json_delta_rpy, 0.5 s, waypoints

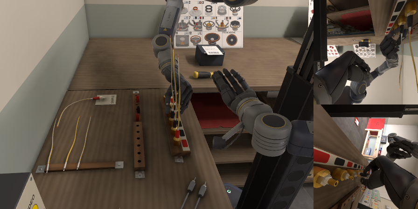R 312 -45 64, 44 65 -61, -83 56 -1, 8, tips 15 31 124, 16 63 126, 7 45 63, -11 42 56, -22 41 52. L 201 -14 196, 34 -82 46, 48 57 66, 0, tips 15 -41 123, 22 -51 126, 4 -50 125, -12 -51 122, -27 -53 109. Base. Camera 466 543 493, -14 -82 -56, -99 15 3

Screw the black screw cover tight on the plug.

{"right": {"position": {"x": 3.4, "y": 0.3, "z": 0.4}, "rotation": {"roll": -0.1, "pitch": 0.6, "yaw": 56.8}, "thumb": {"thumb_x": 0.1, "thumb_y": -0.9, "thumb_z": 0.0}, "index": {"index_x": -1.2, "index_y": 0.9, "index_z": -0.9}, "middle": {"middle_x": 0.0, "middle_y": -2.0, "middle_z": 8.5}, "ring": {"ring_x": 0.8, "ring_y": -1.9, "ring_z": 8.1}, "little": {"little_x": 1.2, "little_y": -1.1, "little_z": 5.5}}, "left": {"position": {"x": 0.5, "y": 0.4, "z": -0.1}, "thumb": {"thumb_x": 0.1, "thumb_y": -2.3, "thumb_z": -0.6}, "index": {"index_x": -0.9, "index_y": 3.1, "index_z": -1.1}, "middle": {"middle_x": 0.1, "middle_y": 0.5, "middle_z": -0.3}, "ring": {"ring_x": 0.0, "ring_y": -0.2, "ring_z": 0.0}, "little": {"little_x": 0.3, "little_y": -0.1, "little_z": -0.1}}, "base": {"forward": 0.1, "left": 0.1, "turn_left": 0.0}}
